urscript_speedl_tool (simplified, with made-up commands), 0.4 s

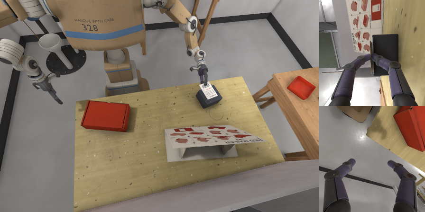R -535 758 376, 4 98 -17, 65 -15 -74, 80, tips 0 -49 146, 0 48 147. L 343 812 521, 3 0 -100, -1 100 0, 0, tips 0 5 146, 0 -7 146. Base. Camera 889, 5 91 40, 100 -5 0

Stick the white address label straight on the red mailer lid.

right: speedl(in_tool([0.000, 0.001, 0.001, 0.00, 0.00, 0.00]), a=5)
right: rq_move(93)
right: set_thumb([0.000, 0.000, 0.000])
right: set_index([0.000, 0.000, 0.000])
left: speedl(in_tool([0.007, -0.041, -0.018, -0.03, 0.00, -0.01]), a=5)
left: rq_move(255)
left: set_thumb([0.000, 0.000, 0.000])
left: set_index([0.000, 0.002, 0.002])
set_base([0.000, 0.000, 0.000])
